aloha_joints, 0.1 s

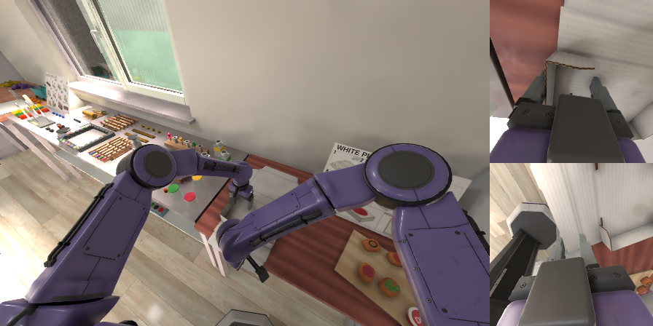R joints 116 -1 59 116 -67 -70 71, 325 37 69, 18 -7 -98, 85 -49 19, 30. L joints 107 3 35 71 -31 -58 35, 565 78 14, 0 0 -100, -39 -92 0, 80. Torso joints 784. Base. Camera 128 10 667, 73 9 -67, 12 -99 0
[1.865, 0.053, 0.603, 1.238, -0.533, -1.018, 0.607, 0.85, 2.022, -0.023, 1.036, 2.032, -1.175, -1.221, 1.232, 0.32, 0.784, 0.000, 0.000, 0.000]

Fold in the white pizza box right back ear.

[1.839, 0.019, 0.581, 1.207, -0.543, -1.013, 0.635, 0.85, 1.996, -0.187, 1.022, 2.027, -1.265, -1.236, 1.289, 0.30, 0.783, 0.000, 0.000, 0.000]
